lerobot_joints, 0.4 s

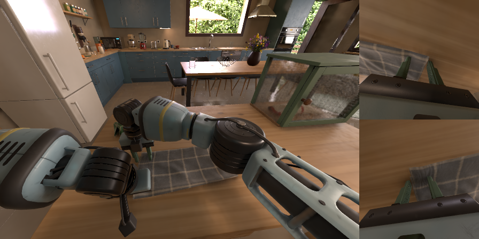R joints 121 -11 -88 50 89 -94 -119, 559 89 814, -7 -4 -100, 1 -100 4, 42. L joints 136 31 -106 129 74 -76 102, 435 91 816, 29 -5 -96, -2 100 -6, 42. Torso joints 300. Base. Head -8 35. Camera 233 -13 1218, 81 -11 -57, -14 -99 0
{"right_j1.pos": 121.4, "right_j2.pos": -11.2, "right_j3.pos": -88.0, "right_j4.pos": 50.3, "right_j5.pos": 89.1, "right_j6.pos": -94.4, "right_j7.pos": -119.1, "right_grip.pos": 38, "left_j1.pos": 135.7, "left_j2.pos": 31.4, "left_j3.pos": -106.1, "left_j4.pos": 128.9, "left_j5.pos": 74.1, "left_j6.pos": -75.6, "left_j7.pos": 101.8, "left_grip.pos": 38, "t1.pos": 300.0, "forward.pos": 0.0, "left.pos": 0.0, "turn_left.pos": 0.0, "pan.pos": -8.1, "tilt.pos": 35.0}

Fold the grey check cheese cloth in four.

{"right_j1.pos": 121.2, "right_j2.pos": -10.4, "right_j3.pos": -88.1, "right_j4.pos": 51.4, "right_j5.pos": 88.9, "right_j6.pos": -94.4, "right_j7.pos": -118.9, "right_grip.pos": 26, "left_j1.pos": 135.4, "left_j2.pos": 30.7, "left_j3.pos": -106.0, "left_j4.pos": 128.3, "left_j5.pos": 74.2, "left_j6.pos": -75.5, "left_j7.pos": 102.0, "left_grip.pos": 28, "t1.pos": 299.8, "forward.pos": 0.1, "left.pos": -0.2, "turn_left.pos": 0.0, "pan.pos": -8.0, "tilt.pos": 35.1}
